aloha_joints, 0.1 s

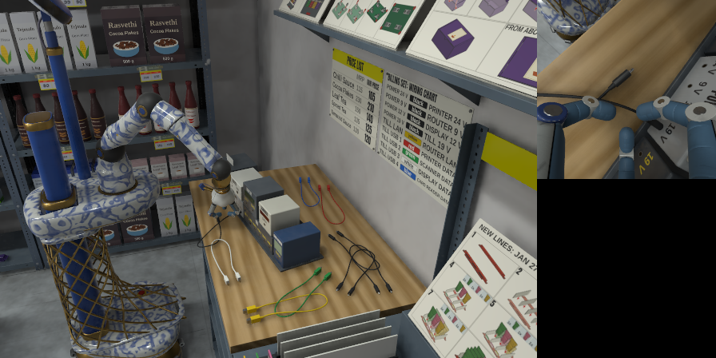R joints 57 44 10 92 14 55 -69, 417 -306 899, 12 34 -93, 97 16 18, 27, tips 0 -22 132, 18 11 132, -18 11 133. Torso joints 565. Base. Camera -1 -1678 1790, 36 81 -46, 91 -41 -2
[0.993, 0.774, 0.170, 1.612, 0.236, 0.964, -1.209, 0.19, 0.000, -0.022, 0.132, 0.018, 0.011, 0.132, -0.018, 0.011, 0.133, 0.565, 0.000, 0.000, 0.000]

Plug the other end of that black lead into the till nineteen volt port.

[1.061, 0.830, 0.213, 1.583, 0.270, 1.033, -1.299, 0.14, 0.000, -0.020, 0.132, 0.016, 0.010, 0.131, -0.016, 0.009, 0.132, 0.565, 0.000, 0.000, 0.000]
